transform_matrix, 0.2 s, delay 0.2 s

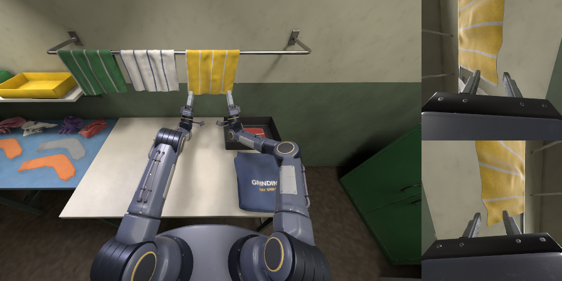R 772 -98 1163, 65 21 72, -74 0 67, 45. L 771 103 1160, 65 -20 73, 75 0 -67, 47. Base. Head 0 49. Camera 53 -1 1602, 66 0 -75, 0 -100 0
right matrix: -0.147 -0.741 0.655 0.772 0.977 -0.004 0.214 -0.098 -0.156 0.671 0.725 1.163; gripper: 0.045
left matrix: -0.130 0.745 0.654 0.771 -0.980 0.004 -0.199 0.103 -0.151 -0.667 0.730 1.160; gripper: 0.047
base: 0.000 0.000 0.000
head: -0.001 0.851

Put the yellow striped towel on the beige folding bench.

right matrix: -0.145 -0.742 0.655 0.775 0.977 -0.004 0.212 -0.098 -0.155 0.670 0.726 1.167
left matrix: -0.131 0.746 0.653 0.775 -0.980 0.003 -0.200 0.103 -0.151 -0.666 0.730 1.165; gripper: 0.044
head: 0.001 0.851
